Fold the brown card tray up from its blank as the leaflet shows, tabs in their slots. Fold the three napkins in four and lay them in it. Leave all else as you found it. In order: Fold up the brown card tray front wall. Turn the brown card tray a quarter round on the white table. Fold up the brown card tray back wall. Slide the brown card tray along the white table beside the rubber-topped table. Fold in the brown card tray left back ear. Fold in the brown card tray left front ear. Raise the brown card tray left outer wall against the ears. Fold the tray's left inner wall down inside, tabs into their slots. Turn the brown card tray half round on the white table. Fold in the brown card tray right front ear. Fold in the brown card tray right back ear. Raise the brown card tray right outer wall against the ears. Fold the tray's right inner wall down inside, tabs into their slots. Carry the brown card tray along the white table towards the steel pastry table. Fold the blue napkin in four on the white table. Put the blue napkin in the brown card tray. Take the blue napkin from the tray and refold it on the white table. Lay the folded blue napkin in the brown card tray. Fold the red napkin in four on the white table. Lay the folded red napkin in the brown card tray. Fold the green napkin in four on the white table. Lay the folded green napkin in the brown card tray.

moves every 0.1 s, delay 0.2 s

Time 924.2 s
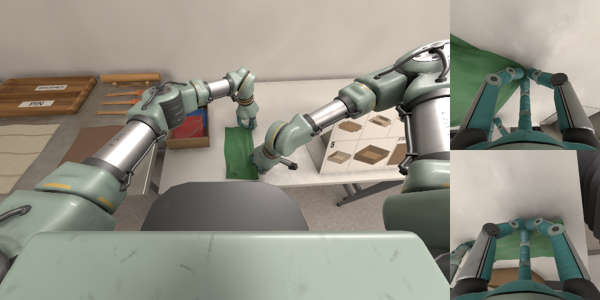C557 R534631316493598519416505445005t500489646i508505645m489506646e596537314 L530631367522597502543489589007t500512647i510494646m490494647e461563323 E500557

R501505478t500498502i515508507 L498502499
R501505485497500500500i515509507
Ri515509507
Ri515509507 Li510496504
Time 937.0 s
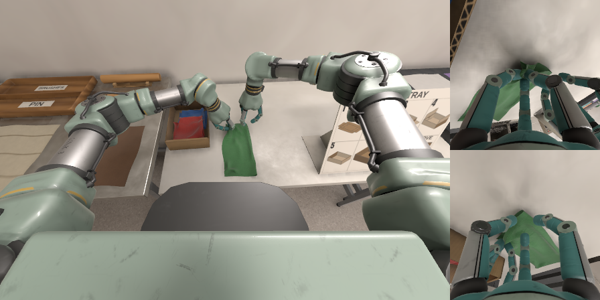C557 R526623369497600497543498410033t500476646i521512647m478512646e575545322 L505625363540591514520477595004t500507647i509492647m491494647e421568320 E500557

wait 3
R499502498501498500500 L500501499501500499500
R497506498501497499500 L499504499501500498500
R496509497501495499500 L499506499501500497500
R496510497500495499500 L499507499
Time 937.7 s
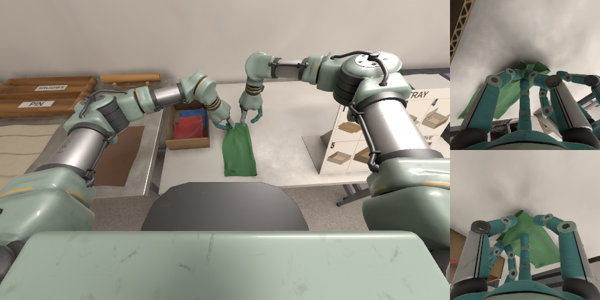C557 R526623369497600497544498410033t500476646i521512647m478512646e575545322 L505624363540591514520477595004t500507647i509492647m491494647e421567320 E500557

R497510498500496500500 L499507499501500498500
R498511498 L499507499501500498500
R498512499
R498512498
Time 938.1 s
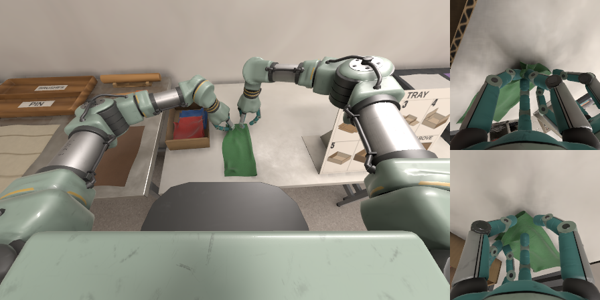C557 R525626369499600497548498413033t500476646i521512647m478512646e574548322 L505627363542590514520476595004t500507647i509492647m491494647e420570319 E500557

R499508499
L500499498
R500500499
hold
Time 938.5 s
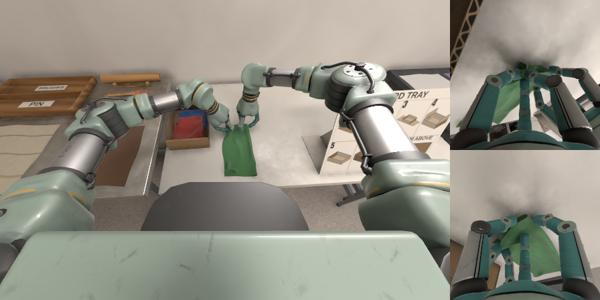C557 R524630369498600497549498413033t500476646i521512647m478512646e573551323 L505628363543589515519475595004t500507647i509492647m491494647e419571318 E500557

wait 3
R500500498
R500501498
R500502498
R500502499
